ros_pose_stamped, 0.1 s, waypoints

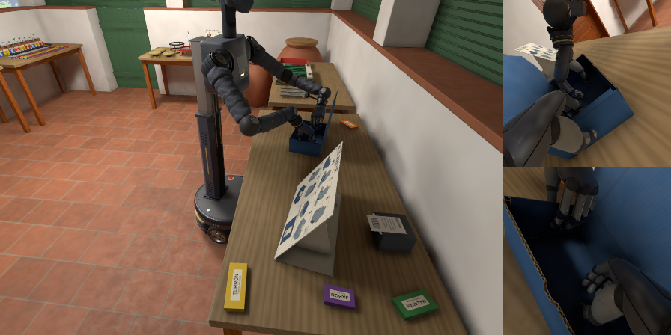R 499 -24 19, 0 1 -100, 89 46 0, 28, tips 14 25 125, 21 71 127, 4 66 126, -13 65 121, -28 68 109. L 513 131 44, -2 -18 -98, 9 98 -18, 7, tips 15 -35 124, 21 -58 125, 4 -58 124, -12 -58 120, -27 -61 109. Base. Camera 665 -1380 780, -28 77 -57, 94 34 0
right_pose: {position: {x: 0.4987, y: -0.0235, z: 0.0187}, orientation: {x: -0.520, y: -0.854, z: -0.002, w: 0.002}}
right_gripper: {position: 0.0283}
right_thumb: {thumb_x: 0.0139, thumb_y: 0.0251, thumb_z: 0.1253}
right_index: {index_x: 0.0211, index_y: 0.0713, index_z: 0.1267}
right_middle: {middle_x: 0.0041, middle_y: 0.0655, middle_z: 0.1260}
right_ring: {ring_x: -0.0129, ring_y: 0.0651, ring_z: 0.1215}
right_little: {little_x: -0.0279, little_y: 0.0678, little_z: 0.1088}
left_pose: {position: {x: 0.5134, y: 0.1314, z: 0.0440}, orientation: {x: -0.047, y: -0.995, z: 0.089, w: 0.007}}
left_gripper: {position: 0.0073}
left_thumb: {thumb_x: 0.0152, thumb_y: -0.0355, thumb_z: 0.1240}
left_index: {index_x: 0.0210, index_y: -0.0580, index_z: 0.1247}
left_middle: {middle_x: 0.0039, middle_y: -0.0576, middle_z: 0.1237}
left_ring: {ring_x: -0.0119, ring_y: -0.0577, ring_z: 0.1204}
left_little: {little_x: -0.0268, little_y: -0.0613, little_z: 0.1085}
base: {forward: 0.0000, left: 0.0000, turn_left: 0.000}

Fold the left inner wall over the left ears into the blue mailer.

right_pose: {position: {x: 0.4984, y: -0.0257, z: 0.0453}, orientation: {x: -0.513, y: -0.858, z: -0.001, w: 0.001}}
right_gripper: {position: 0.0318}
right_thumb: {thumb_x: 0.0133, thumb_y: 0.0228, thumb_z: 0.1257}
right_index: {index_x: 0.0216, index_y: 0.0711, index_z: 0.1273}
right_middle: {middle_x: 0.0040, middle_y: 0.0657, middle_z: 0.1256}
right_ring: {ring_x: -0.0129, ring_y: 0.0650, ring_z: 0.1215}
right_little: {little_x: -0.0280, little_y: 0.0677, little_z: 0.1088}
left_pose: {position: {x: 0.5138, y: 0.1307, z: 0.0429}, orientation: {x: -0.047, y: -0.996, z: 0.078, w: 0.007}}
left_gripper: {position: 0.0010}
left_thumb: {thumb_x: 0.0171, thumb_y: -0.0635, thumb_z: 0.1119}
left_index: {index_x: 0.0202, index_y: -0.0437, index_z: 0.1190}
left_middle: {middle_x: 0.0042, middle_y: -0.0512, middle_z: 0.1205}
left_ring: {ring_x: -0.0117, ring_y: -0.0562, ring_z: 0.1198}
left_little: {little_x: -0.0272, little_y: -0.0618, little_z: 0.1090}
base: {forward: 0.0000, left: 0.0000, turn_left: -0.001}
